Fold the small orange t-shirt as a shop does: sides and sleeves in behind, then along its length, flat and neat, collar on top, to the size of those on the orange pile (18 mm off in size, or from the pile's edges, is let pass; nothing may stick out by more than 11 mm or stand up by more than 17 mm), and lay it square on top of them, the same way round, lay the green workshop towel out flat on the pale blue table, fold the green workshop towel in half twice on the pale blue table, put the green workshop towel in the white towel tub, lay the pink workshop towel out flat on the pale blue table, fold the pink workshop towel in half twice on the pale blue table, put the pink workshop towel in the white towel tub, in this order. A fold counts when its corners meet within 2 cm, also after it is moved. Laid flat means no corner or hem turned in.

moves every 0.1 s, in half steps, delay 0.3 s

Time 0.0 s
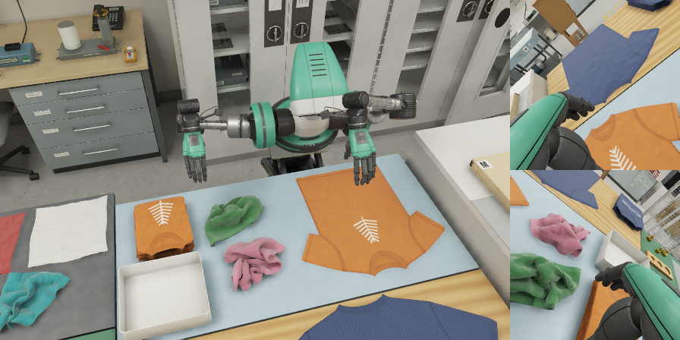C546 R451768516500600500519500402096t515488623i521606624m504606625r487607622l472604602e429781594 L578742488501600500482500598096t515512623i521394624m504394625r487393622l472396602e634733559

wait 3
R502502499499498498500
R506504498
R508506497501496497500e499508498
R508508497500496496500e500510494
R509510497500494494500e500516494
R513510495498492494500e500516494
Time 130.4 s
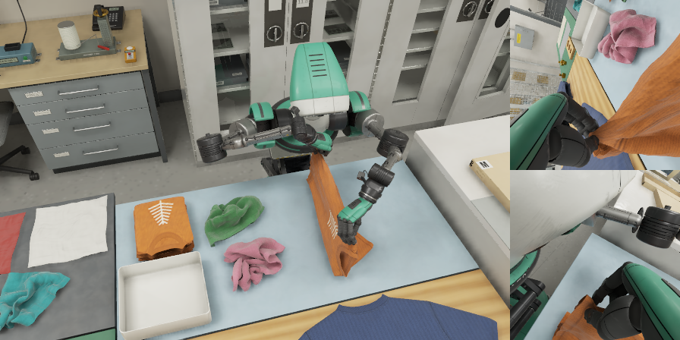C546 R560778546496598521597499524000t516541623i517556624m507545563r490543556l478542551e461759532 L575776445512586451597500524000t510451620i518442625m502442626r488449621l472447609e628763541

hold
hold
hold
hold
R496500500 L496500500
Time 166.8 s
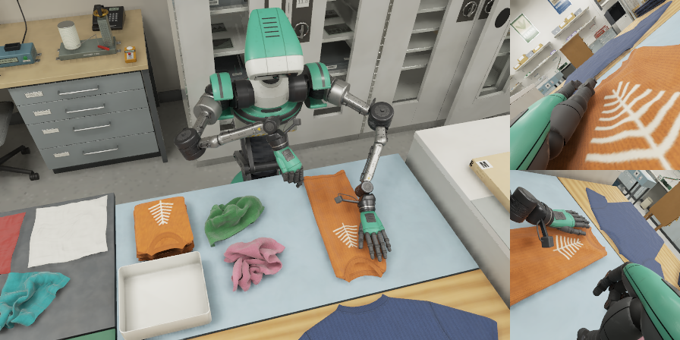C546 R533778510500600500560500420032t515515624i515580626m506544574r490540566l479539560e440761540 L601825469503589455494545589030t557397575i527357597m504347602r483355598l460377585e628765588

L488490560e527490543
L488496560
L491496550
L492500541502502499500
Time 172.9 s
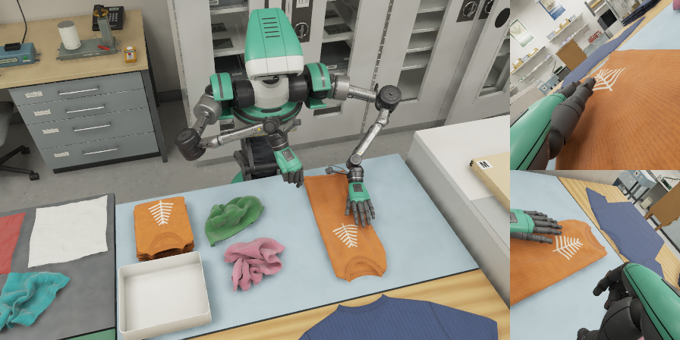C546 R533778510500600500560500420032t515515624i515580626m506544574r490540566l479539560e440761540 L594826507500589455501545589029t556396575i527356597m504347602r483355597l460377585e641765617

L494496560501512502500
L493498556500512500500i500499498
L493500556
L493502556
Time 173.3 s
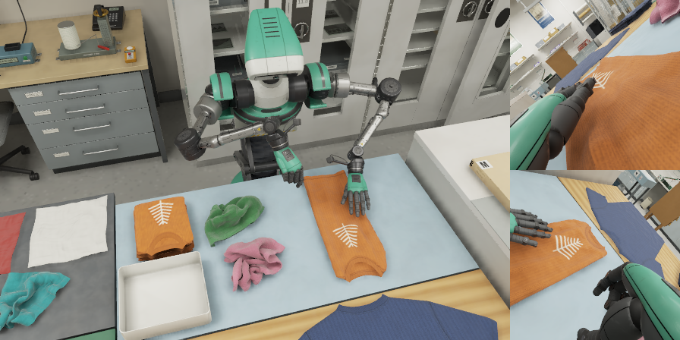C546 R533778510500600500560500420032t515515624i515580626m506544574r490540566l479539560e440761540 L593824519495590456510544589029t556396574i526358599m504347602r483355597l460377585e642763629

L493504556
L493506556
L492508554
L494510547
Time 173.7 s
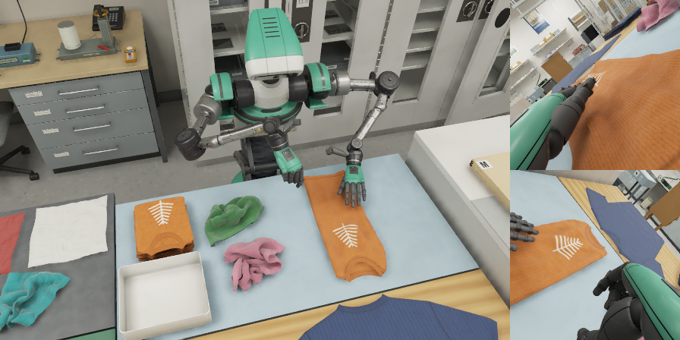C546 R533778510500600500560500420032t515515624i515580626m506544574r490540566l479539560e440761540 L591824530494590456513544589028t556396574i526359600m504347602r483355597l460377585e642762639

L493512534
L496518525
L499528515
L500534511
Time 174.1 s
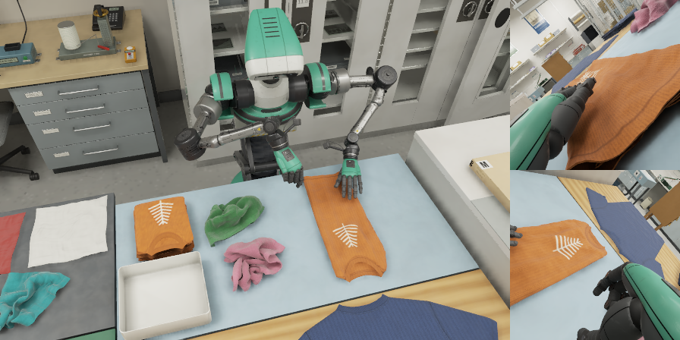C546 R533778510500600500560500420032t515515624i515580626m506544574r490540566l479539560e440761540 L590826539494590456513544589028t556396574i526359600m504347602r483355597l460377585e641760647

L500534504
L499528503
hold
Li501498497
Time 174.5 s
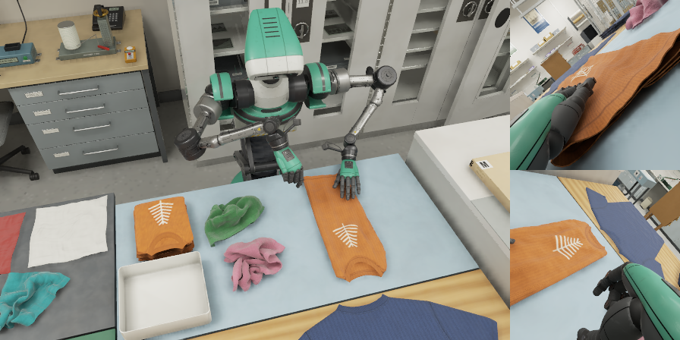C546 R533778510500600500560500420032t515515624i515580626m506544574r490540566l479539560e440761540 L590832541494590456512544589028t556396574i526359600m504347602r483355597l460377585e641761646

hold
L500504500
Li501498497
L501506502
L501508502i502498496m500501501
L501510502i502499496
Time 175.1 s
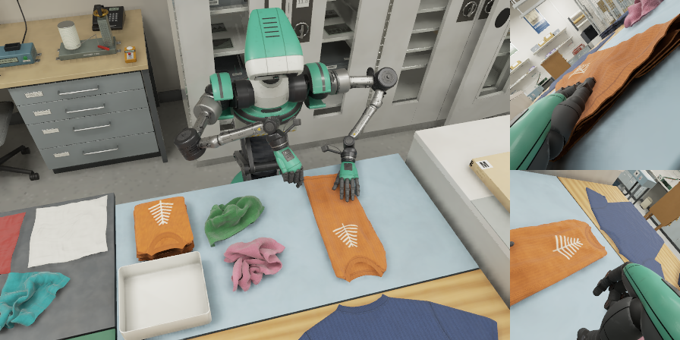C546 R533778510500600500560500420032t515515624i515580626m506544574r490540566l479539560e440761540 L590833541494589455512545588029t555396574i526357597m504346601r483355597l460377585e641761645

L500512500i502498494
Lt501501500i501498495
L501512502i500501500
Li499502503m500502502r499501501
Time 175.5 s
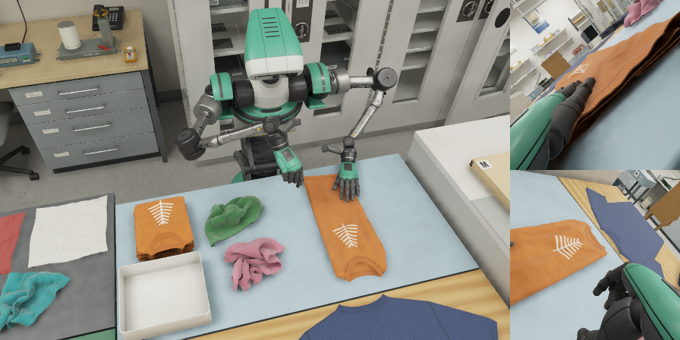C546 R533778510500600500560500420032t515515624i515580626m506544574r490540566l479539560e440761540 L590834541494589455512545588030t555396574i528355594m504346601r483355597l460377585e641761644

Lt502501501i499502504m500502503
L499512503502500499500i499502504
Li499502504m500503503
Li499501502m501503504r500502502
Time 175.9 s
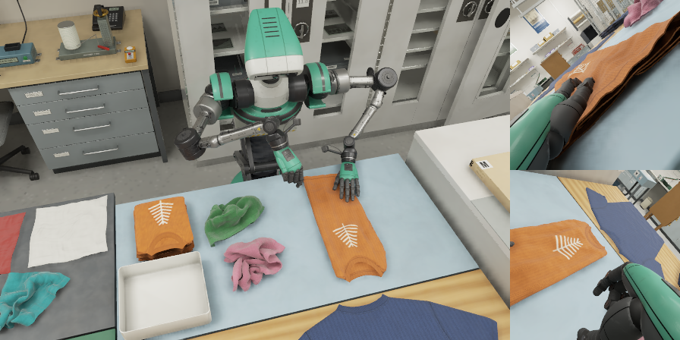C546 R533778510500600500560500420032t515515624i515580626m506544574r490540566l479539560e440761540 L590834542493589456512545589030t555396574i528356594m504345600r482354596l460377585e641761644

L502512499t501501501i500501502
Lm501504504r500502502
L502514499t501502502i500502502m501502502
Li499502502m501503502r500502502
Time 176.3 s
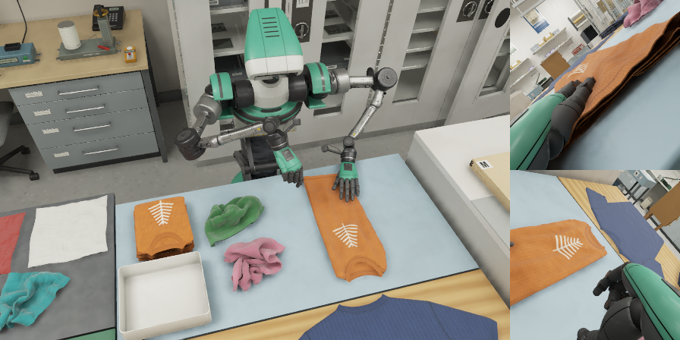C546 R533778510500600500560500420032t515515624i515580626m506544574r490540566l479539560e440761540 L590834542493589456512545589030t555396574i527356596m504345601r482355597l460377585e641761644

Li499502502m501504503
Lr500501502
Lt502501501m501503504
L501514502i499502503m501504505r500502503
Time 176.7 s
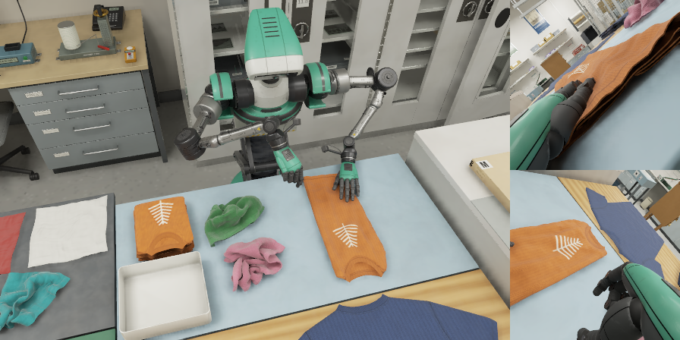C546 R533778510500600500560500420032t515515624i515580626m506544574r490540566l479539560e440761540 L590834541493589455512545588030t555396575i527356596m504346601r482355597l460377585e641761644

Lm501503504
hold
Lm501503504
hold
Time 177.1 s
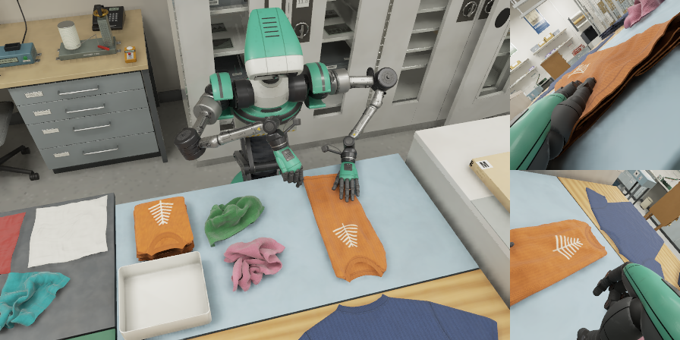C546 R533778510500600500560500420032t515515624i515580626m506544574r490540566l479539560e440761540 L590834542493589455512545588030t556396575i527356597m504347601r482355597l460377585e641761644

L502500499500500500500
L502496499502500499500m501504504
L500490500504500499500
L500474500t500500499m500502502r500501500
L500456500504500499500i500501500r500500499
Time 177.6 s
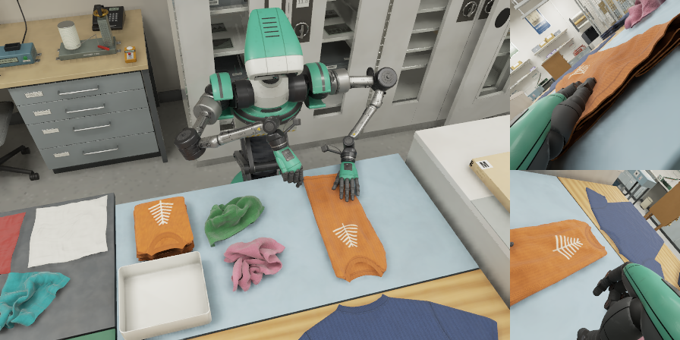C546 R533778510500600500560500420032t515515624i515580626m506544574r490540566l479539560e440761540 L590833541493589455512546588029t556397575i527357598m505348603r482356599l460377585e641761645

L502446495506498498500t499499499i500499498m500499499r500498498
L507446489508494499500m499497497
L516450479511490500500r500499499
L525454469513488500500
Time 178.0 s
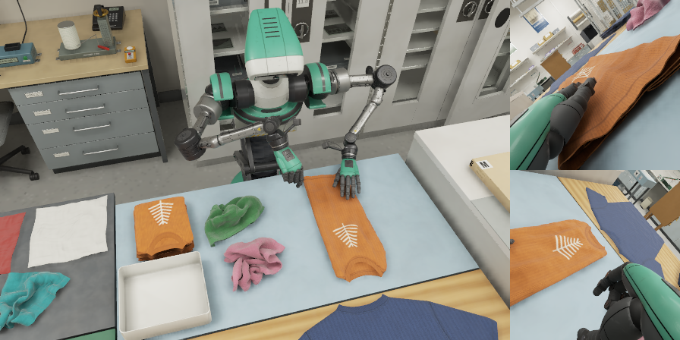C546 R533778510500600500560500420032t515515624i515580626m506544574r490540566l479539560e440761540 L590826541495590457512543590028t556397574i526358599m505349605r482356598l460377585e640759648

L534456460515488499500
L540458451515488499500
L540460447515488499500
L540462447515490499500
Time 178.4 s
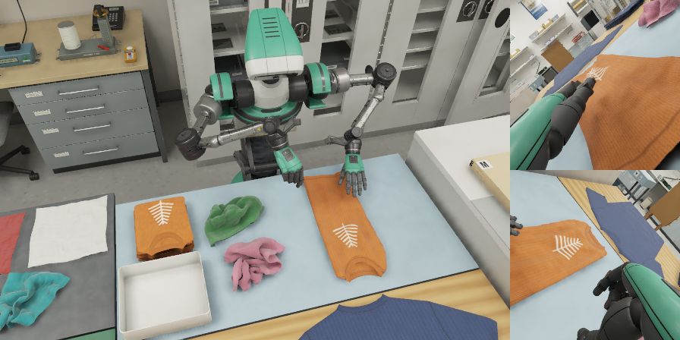C546 R533778510500600500560500420032t515515624i515580626m506544574r490540566l479539560e440761540 L595817536498594465506535593029t556396574i526357597m504347602r482355597l460377585e641758646

L536460448515490501500
L533458450515488501500
L527456452513490501500
L525456452515490501500
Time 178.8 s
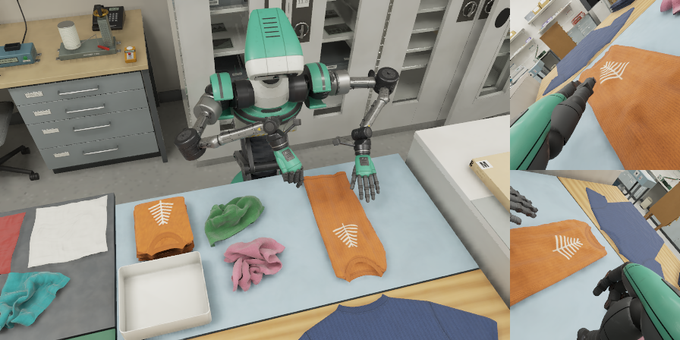C546 R533778510500600500560500420032t515515624i515580626m506544574r490540566l479539560e440761540 L603809526501597475499525597029t556396574i526357597m504347602r482355597l460377585e642759637

L525458452515492501500
L523458451515492501500e494490438
L519460454513492501500e492486439
L517462460513492500500
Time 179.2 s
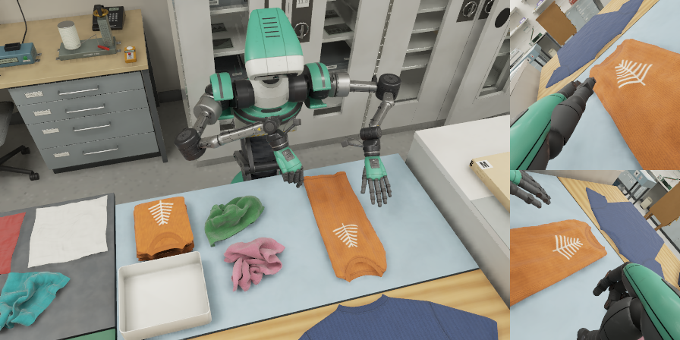C546 R533778510500600500560500420032t515515624i515580626m506544574r490540566l479539560e440761540 L608801516501599486492514599029t556396574i526357597m504347602r482355597l460377585e642760625

L514474467511494500500
L510476475506496500500
L504488488
L501496497
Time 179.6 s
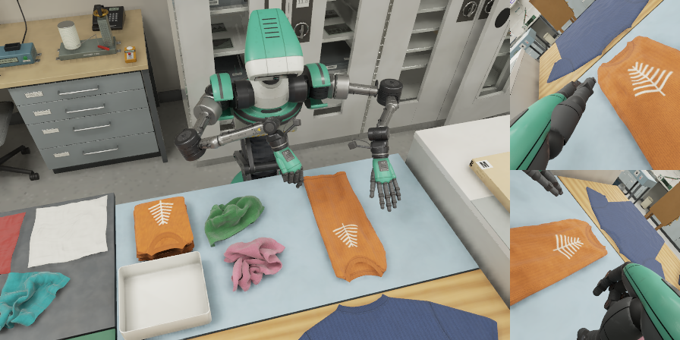C546 R533778510500600500560500420032t515515624i515580626m506544574r490540566l479539560e440762540 L612794508501600495487505599029t556396574i526357597m504347602r482355597l460377585e640757614

hold
hold
hold
hold
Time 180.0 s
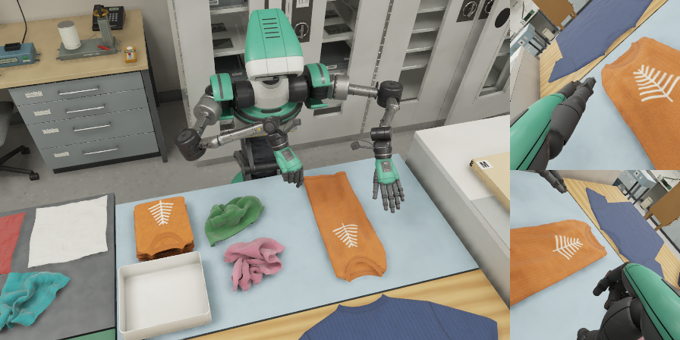C546 R533778510500600500560500420032t515515624i515580626m506544574r490540566l479539560e440762540 L613792507501600496486504599029t556396574i526357597m504347602r482355597l460377585e640757612

hold
Lt510508504i498504505m500505505r500502502
Lt523533520i494515515m499544523r501521516l501508508
Lt514562538i491527522m500591509r504573519l506541520
Lt479584544i492526518m502594469r507597483l515575501
Lt441584529i495523512m503557450r506572453l516568470
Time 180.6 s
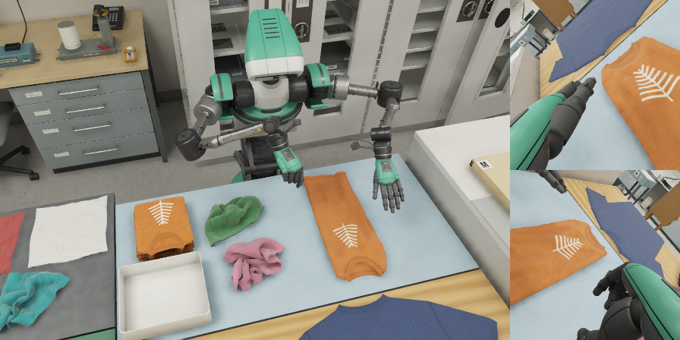C546 R533778510500600500560500420032t515515624i515580626m506544574r490540566l479539560e440762540 L613793507501600496486504599030t562401577i525360600m504352607r482357599l460377585e640757612

Lt447553511i498512505m502517465r503528456l504538458
Lt469527498r501504481l505508476
Lt489509497m500501496r500501493l504500491
R500500500t500499500 Lt496503499i500499500r500500496l503500496
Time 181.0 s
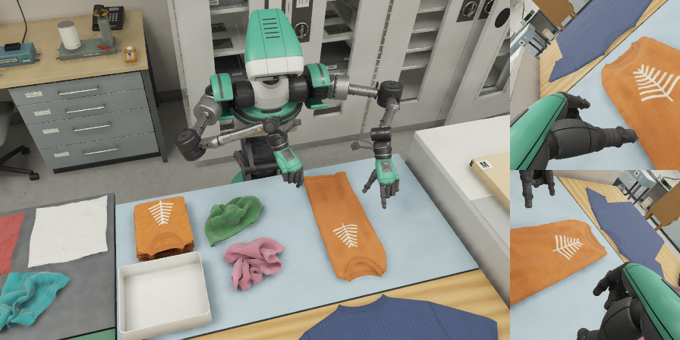C546 R533778510500600500560500420032t515515624i515580626m506544574r490540566l479539560e440762540 L613793507501600496486504599058t535496626i515391623m506455581r490459579l473459577e640757612

R505502496499504498500 L497498499501500502500t498500500r500500497
R512504491501506497500 L496500500501500504500t499497501i500501500
R522510483502510495500 L494502496500500506500
R527514480504514492500i500501500 L494504496499498509500t500499500i500505501
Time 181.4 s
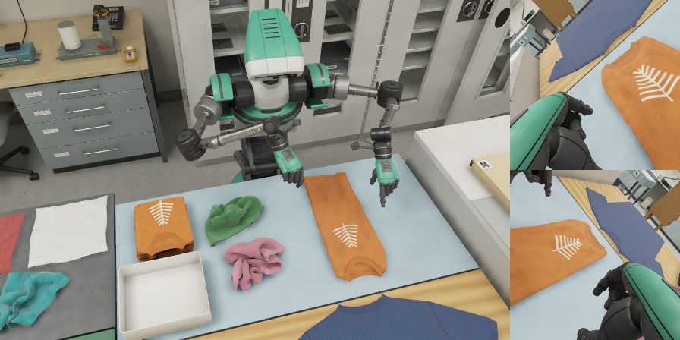C546 R534778510500600500560500420033t515514624i515580626m506544574r490540566l479539560e440762540 L613793507501600496486504599070t516512623i515397625m506457574r490460567l479461561e640757612

R532518477503518490500 L492504495499498509500t500496501i500503501
R534520477503518490500t501499500 L490504495500498511500t500492502i500510502r500499499l500500499
R534522477503520490500 L489508493498498511500t500497500i500503500r500499500l500499500
R532524476503520490500t500498500i500501500 L489510493498498511500t500496499i500502499
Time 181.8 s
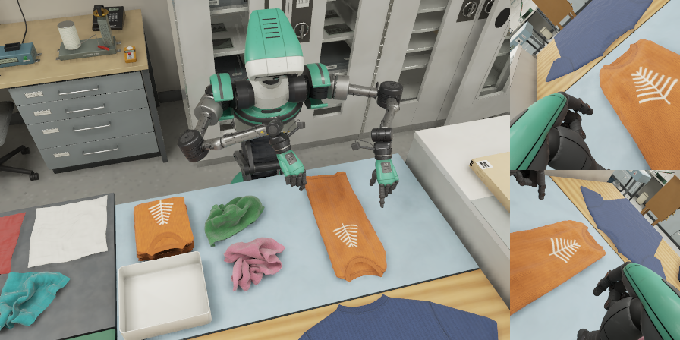C546 R538780506504600502553499415033t515514624i515580626m506544574r490540566l479539560e444763539 L611793506497600497485503599065t515509624i515400625m506457574r490460566l479461560e640757611

R530524478502520489500t500499500 L490512495498498511500t500499499i500500499
R529526481502520489500 L490512495500498511500t499496500i499504500
R528528483503520490500 L490514495500498511500t499495500i499505500l500501500
R528530483503518490500t500499500 L490514495500498511500t500493500i500505500
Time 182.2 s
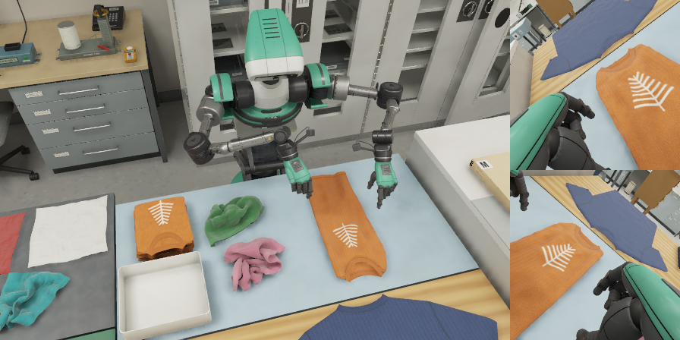C546 R545785502511599503541498409035t515513624i515581626m506544574r490540566l479539560e450766538 L609795505489599496484503599056t516502625i515406626m506457574r490459566l479460560e640758611

R526532484505518490500e518512502 L492516495498498511500t500491500i500504500
R524532485504518488500 L492516495498498511500t500496500i500504500
R521530488501516491500 L490516497499498509500t500496500i500504500
R522534490502512493500 L489518498500498506500t500497500i500504500
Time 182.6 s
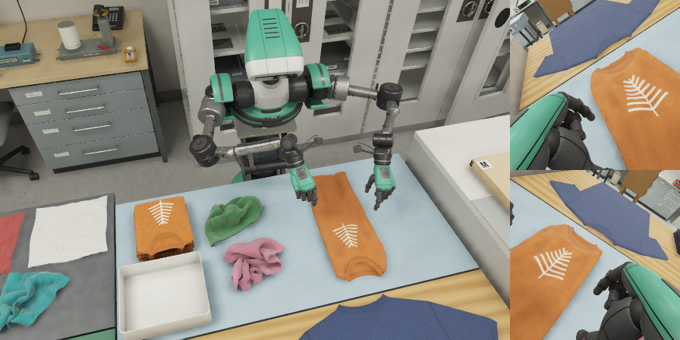C546 R551791498519598503529498404036t515512624i515581626m506544574r490540566l479539560e455769538 L606798504482598495482501598046t515496625i515411625m506457574r490459566l478461560e640759611

R522534490501508497500 L488518496t500497500i500503500
R522538490 L490522495t501493500i501509500m500500499r500500499l501500499
R521542492 L489526498t501481498i502520498m500500497r500500497l501500497
R517544494 L489528498t500498500i500502500m500500501r500501500l501500500
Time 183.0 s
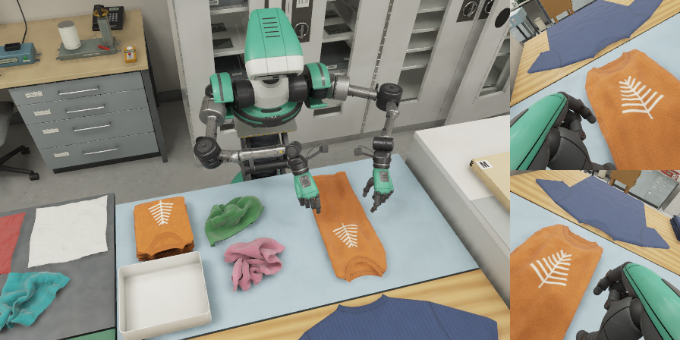C546 R556797496525597503519498402036t515512624i515581626m506544574r490540566l479539560e458772538 L604801503476597494481501598039t515490625i515416626m506457574r490459566l478461560e639760610

R513542495 L490528497t499506500i499491500l500500501
R512542498 L493532498r500500502
R508540499 L496534500
R507536502e501510504 L496534500t500502500i500499500
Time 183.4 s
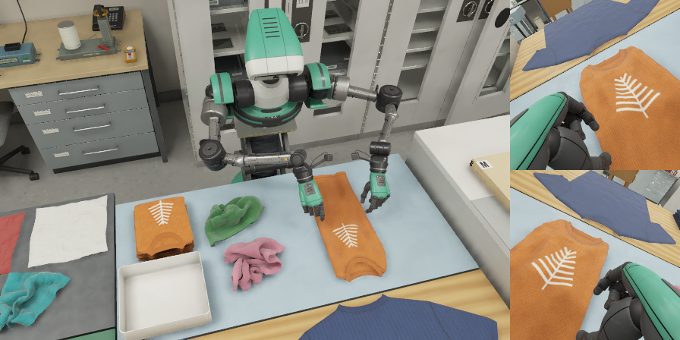C546 R560805494524597503518499402036t515512624i515581626m506544574r490540566l479539560e462775539 L602806502476597494481501598024t516481624i516426625m506457573r490460565l479461559e639762609

R503528503 L496530500
R501520502 L496522501
R500512500 L498512501
hold
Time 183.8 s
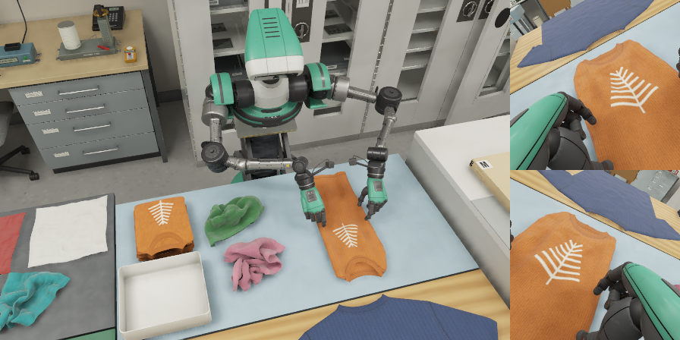C546 R561813494524597503518498402036t515512624i515581626m506544574r490540566l479539560e462778540 L601813502476597495481501598036t515488624i515418625m506457575r490460566l479461560e639764609

hold
hold
R500500500
R500504500 L498504501
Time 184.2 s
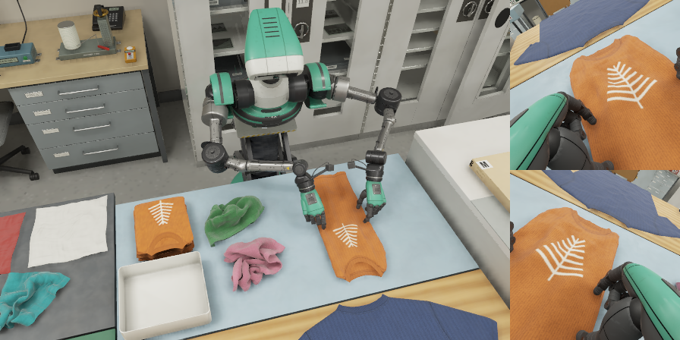C546 R562816494524597503518498402036t515512624i515581626m506544574r490540566l479539560e463779540 L601816502476597494481501598036t515489624i515418625m506457575r490460566l479461560e639764609

R503508501 L498508501
R503510501 L497510499
R503510501 L497510499
R503510501
R503512501 L498510501
hold
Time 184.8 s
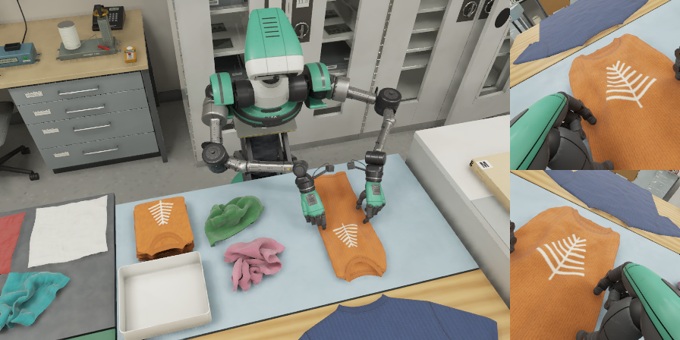C546 R562817494524597503518498402036t515512624i515581625m506544574r490540566l479539560e463779540 L600817501476597494481501598036t515489624i515418625m506457575r490460566l479461560e638765608

R502512499i500501500 Lt501500500i500499500
hold
hold
hold
hold
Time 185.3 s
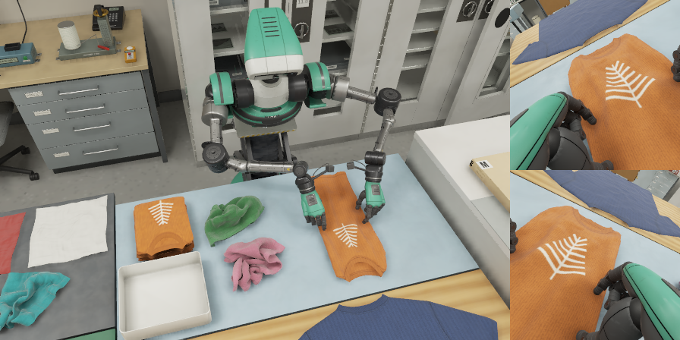C546 R562817494525597503518498402036t515512624i515582625m506544574r490540566l479539560e463780540 L600817502476597494481501598036t515488624i515418625m506457575r490460566l479461560e638765608

R500510500
L500512500
hold
Rt500499500 Lt501501501
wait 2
L499510498
R502510499504498500500 L499510498504500500500
R502512499
hold
L500510500t500501500
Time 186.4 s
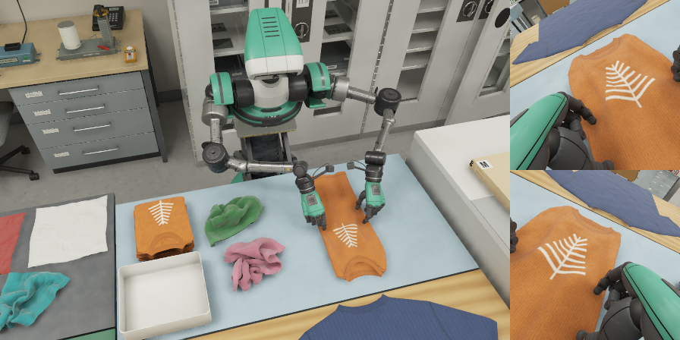C546 R562817494525597504519499402036t515512624i515582625m506544574r490540566l479539560e463780540 L600817502476597496481500598036t515488625i515418625m506457575r490460566l479461560e638765607

L500512500502502499500i500500501
Rt500504500i500496500 Li500501500
Rt501512499i501487499m500500498r500500498l500500498 Lt500489499i501513499m500500498r500500498l500499499
Rt501521497i502479497m500500497r500500497 Lt501476496i502524496m500500497r500500497l501500497
Rt501519497i502481497m500500497l501500497 Lt501468493i503530493m500500497r500500497l501500497
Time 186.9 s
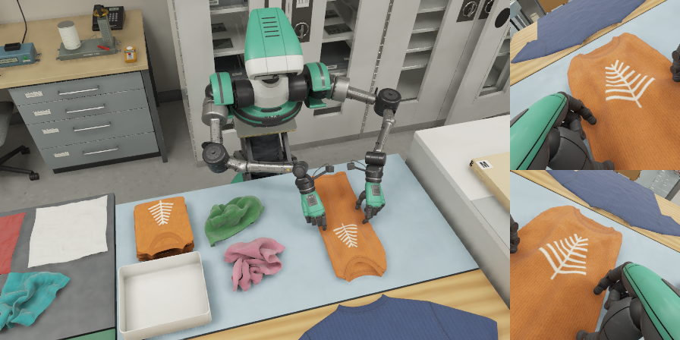C546 R562817494525597504519499402036t515512624i515582625m506544574r490540566l479539560e463780540 L600817501476597496482499598036t515489625i515418626m506457575r490460566l479461560e638765607

Rt500511498m500500497r500500497 Lt501477494m500500497r500500497l501499497
Rt499503500i500498500m500500497r500500497l501501497 Lt499493498i500506499m500500497r500500497l501500497
R500508500t499498502i499502502m500500497r500500497 L500506500t499500501i499499502m500500497r500500497l500500498
R500510500t499497502i499503502m500500497r500500497l500500498 L500508500t499503502i499497502m500500497r500500497l500500498
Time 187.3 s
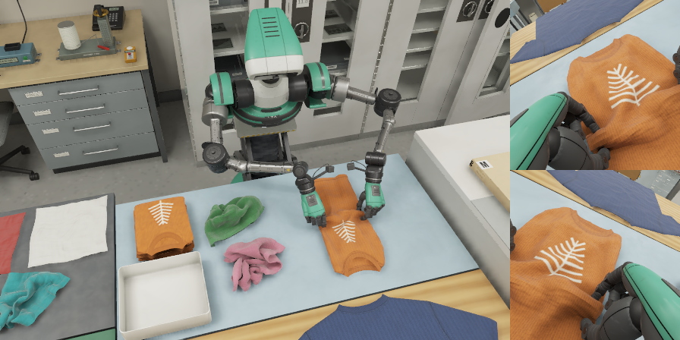C546 R562818494525597504519500402007t517531622i517563623m506544571r490540563l479539557e463780540 L600818502476597497482498598000t517464621i517444621m506457571r490460563l479461557e638765607

Rm500500497r500501498l500501498 L500510500t499503502i499496502m500500497r500499497l500500498
Ri499502501m500500499l500501499 L500512500t499504502m500500497l500499498
R499514498t498498501i499503501m500500502r499501501l500500501 L500514500i499497502m500499499r500498499l500499500
Rt498497501m500500503r499500502l500499502 Lt499505502i499497502m500499501r500499501l500499501
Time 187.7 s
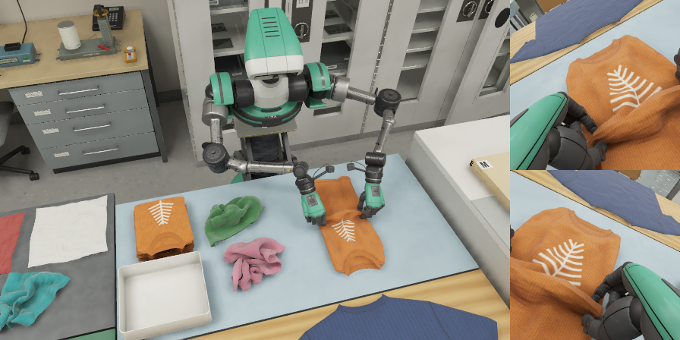C546 R563818494525597504519499402007t517531623i516562624m506544567r491540560l479540554e463780540 L600817502476597497482499598000t517465622i516443622m506457567r490460559l479460554e638765607

Rt498496501i499504501 Lt499506502i499495502m500500502r500500502l500500501
Rt499492501i499508502m500500502r500500502l500500502 L502514499t499510502i499490502m500500504r500502503l500500503
Rt499488501i499512502m500500502r500500502l501499503 Lt499515502i499484502m500500505r500503504l500500503
R499512498t498487501i499513501m500500502r500500502 Lt498516501i499483501r500502504l500501503
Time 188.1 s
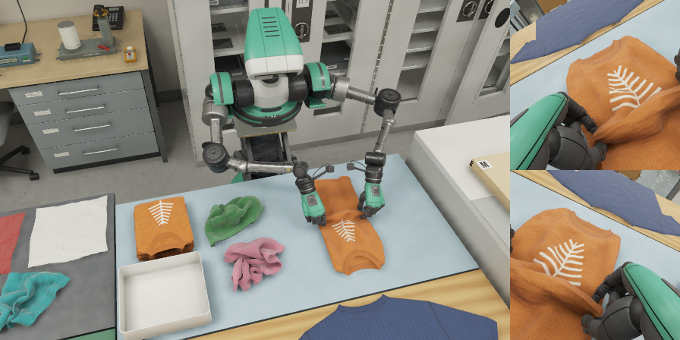C546 R563818494525597504520499402007t517531623i516562624m506544568r490541561l479540555e463780540 L600817502476597496482499598001t517466623i516442624m506456567r490458559l478459553e638765607

Rt498488501i499513501m500500502r500500502l500499502 Lt498515501i499485501m500500502r500500502l500500502
Rt498491501i499512501m500500502r500500502l500500502 L502514499t498512500i499487500m500500502r500500502l500500502
Rt498492500i499510501m500500504r500500502 Lt498510500i499490500m500500503r500499501
Rt498494500i499508501r500500502 Li499492500r500499502l501501502
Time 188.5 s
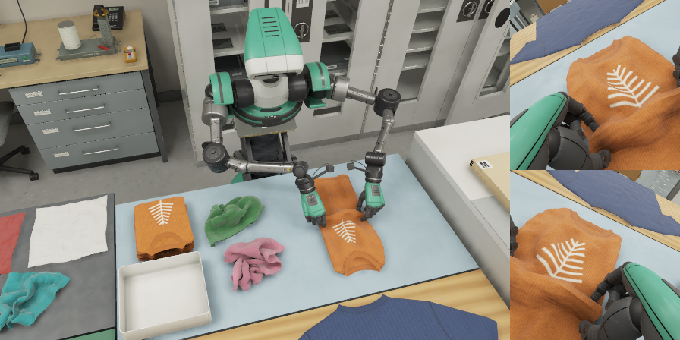C546 R563817494525597504520499402022t516521624i516572625m506544571r490541564l479539558e463780540 L600817501476597496482499598021t516478624i516428625m506456571r491461564l478460557e638765607

Rt499501500i500503500 Lt499495500i500501500
Rt500513499i501491499m500500499r500500499l500500499 Lt500481498i501515499m500500498r499499499l501500499
Rt501525495i502478496m500500497r500500497l501500498 Lt502467493i503529494m500500497r500500497l500500497
Rt503535489i504467490l501500497 Lt503462487i504535488m500500497r500500497
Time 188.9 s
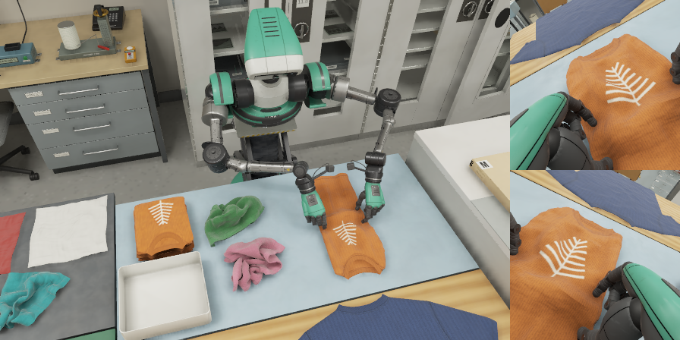C546 R563817494525597504520499402030t515516624i515577625m506544574r490541566l479539559e463780540 L600817501476597496482499598030t516484624i515422625m506456574r491460566l479461559e638765607

Rt503530489i504471489m500500497r500500497 Lt502474490i503524490m500500497r500500497l500500498
Rt501515495i502487495m500500497r500500497l501500497 Lt501488496i502511496m500500497r500500497l501499498
Rt499507499i498494499m500500497r500500497 L501508502t500495500i501504500m500500497r500500497l501499498
R500508500t498502500i496498500m500500497r500500497l500501498 L500510500t499499501i500501501m500500497r500500497l500499498
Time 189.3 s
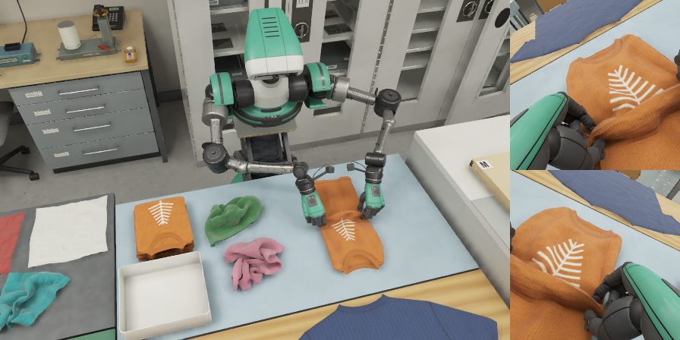C546 R563818494525597505519500402000t518538620i520558622m506544571r490540563l479539557e463780540 L600818501476597497482499598000t517460620i517443621m506456571r490460562l479461556e638765607

R499512498t499499501i498499501m500500497r500501497l500500498 L500512500t499501501i500499501m500500497l500500498
Rt499499501i498500501m500500497l500501498 Lt499502501i499499501m500500497r500499498l500500498
Rt499498501i498502501m500500497 Lt499503502i499497502l500499498
Rt499498501m500501499r500501500l500501500 Lt499504502i499496502m500499500r499498500l500499500
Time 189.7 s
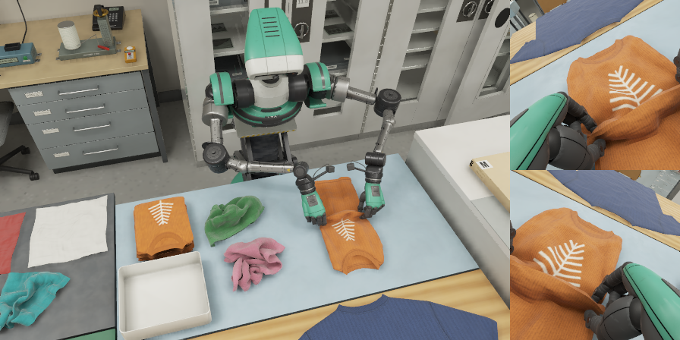C546 R563818494525597504520499402000t516538622i517559623m506544567r490541559l479539554e464780540 L600817501476597496482499598000t517460621i517442623m507456567r490460559l479459554e638765607

Rt499497501i499503501m500500501 Lt499505502m500500501l500500501
Rt499493502i499506502m500500502r500500502l500500503 Lt499509502i499493502m500501504r500500503l500500503
Rt499489502i499510502m500499507r500499507l500499503 Lt499513502i499490502m500500505r500501503l501502505
Rt499488502i499511502m500501505l500499506 Lt499514502i499489502m500500505r500503504l500501503
Rt499488502i499511502m500500504 Lt498513501i499489501m500499504r500501506
